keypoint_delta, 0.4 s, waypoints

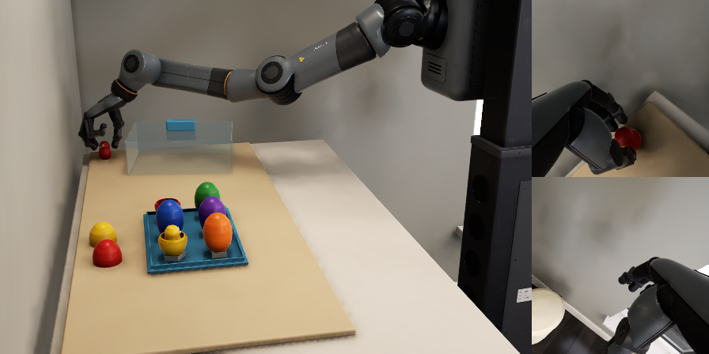R 578 396 1958, 0 100 0, -27 0 96, 96, tips 17 -13 122, 29 106 123, 6 107 125, -18 107 121. L -406 513 1660, 0 100 -1, 100 0 4, 33, tips 16 -22 124, 26 -72 124, 6 -72 125, -13 -40 67. Base. Camera 1386, 0 34 94, 100 1 0

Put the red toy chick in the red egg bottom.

R500500500t500500500i500500500r500500500 L500500500491501499510501500t500495500i500504500m500505500r500500500 B500500500
